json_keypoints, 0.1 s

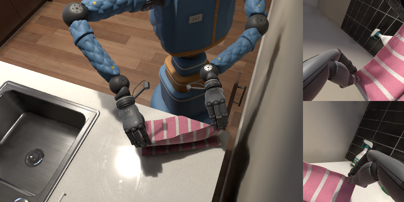R 611 -484 1024, 57 13 -81, 81 -25 53, 0, tips 16 37 125, 24 49 124, 6 49 126, -13 48 121. L 652 -236 1017, 82 -18 -54, -47 32 -82, 0, tips 17 -36 124, 24 -50 125, 6 -48 125, -13 -47 121. Camera 990 -549 1817, -55 15 -82, 38 92 -8
{"right": {"points": [542.4, -500.3, 1121.5, 602.7, -481.7, 1018.9, 618.9, -486.7, 1029.5], "thumb": [16.4, 36.9, 124.9], "index": [23.6, 48.6, 124.3], "middle": [5.6, 49.3, 125.7], "ring": [-12.6, 47.9, 121.2]}, "left": {"points": [552.7, -214.7, 1081.7, 646.8, -232.6, 1008.7, 656.2, -238.9, 1025.2], "thumb": [16.7, -36.1, 124.2], "index": [23.8, -50.5, 124.9], "middle": [5.6, -48.3, 125.3], "ring": [-12.6, -47.2, 120.9]}}

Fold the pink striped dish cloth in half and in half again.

{"right": {"points": [534.9, -499.4, 1115.0, 595.5, -481.1, 1012.6, 611.6, -486.1, 1023.2], "thumb": [17.8, 53.3, 119.1], "index": [22.8, 41.7, 121.0], "middle": [5.6, 43.5, 122.4], "ring": [-12.2, 47.9, 121.2]}, "left": {"points": [549.5, -214.9, 1076.0, 643.6, -231.9, 1002.8, 653.1, -238.2, 1019.3], "thumb": [17.6, -50.4, 119.5], "index": [22.7, -41.0, 121.8], "middle": [5.6, -44.3, 122.5], "ring": [-12.1, -47.2, 120.9]}}
